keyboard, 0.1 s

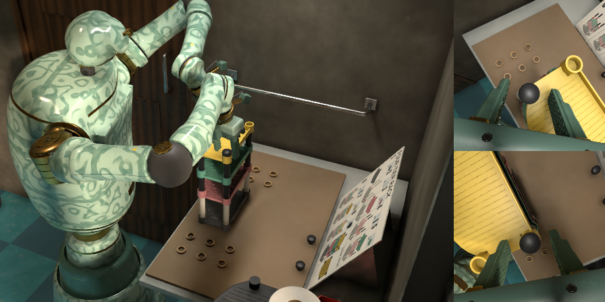R 11 802 1115, 13 98 15, 80 -1 -60, 52. L 5 803 1303, 50 84 20, 39 0 -92, 52. Base. Camera 1114, 1 59 81, 100 -2 0

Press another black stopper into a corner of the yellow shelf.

R> d4 r12 s1 L> r6
